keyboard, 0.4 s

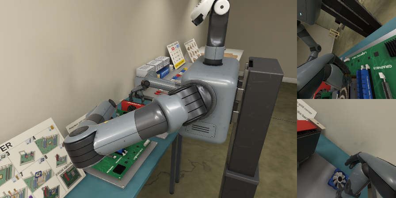R -84 648 1332, 0 100 -1, -89 0 45, 76, tips 17 0 123, 28 93 125, 6 93 125, -13 41 67. L -127 628 853, -4 90 43, -99 2 -14, 4, tips 20 -38 123, 25 -60 126, 6 -56 125, -14 -43 56. Base. Camera 702, 0 43 90, 100 0 0

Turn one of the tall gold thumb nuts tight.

L> r1 q2 x4 thumb 0 18 8 index 2 -16 7 middle 0 -10 6
